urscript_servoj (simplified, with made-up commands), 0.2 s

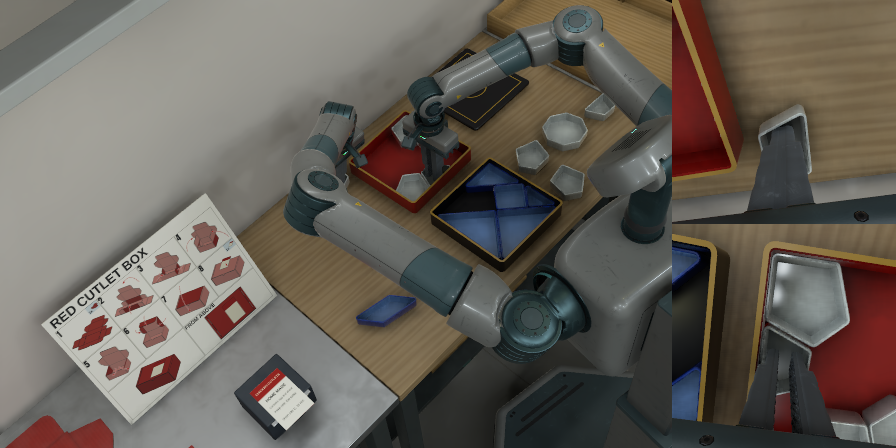R joints 98 11 -102 88 -83 80 -26, 619 19 914, 0 0 -100, 98 20 0, 12. L joints 108 24 -125 79 -78 61 59, 762 203 906, 20 3 -98, -17 99 0, 0. Torso joints 664. Base. Camera -387 722 2419, 55 -23 -80, -56 -81 -15
right: servoj([1.7030, 0.2005, -1.7743, 1.5318, -1.4419, 1.4023, -0.4604])
right: rq_move(230)
left: servoj([1.8766, 0.4276, -2.1881, 1.3703, -1.3639, 1.0581, 1.0282])
left: rq_move(255)
set_torso([0.664])
set_base([0.000, 0.000, 0.0000])

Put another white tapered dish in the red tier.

left: servoj([1.8662, 0.4280, -2.1740, 1.3600, -1.3209, 1.0937, 1.0004])
left: rq_move(253)
set_base([0.000, 0.000, 0.0003])
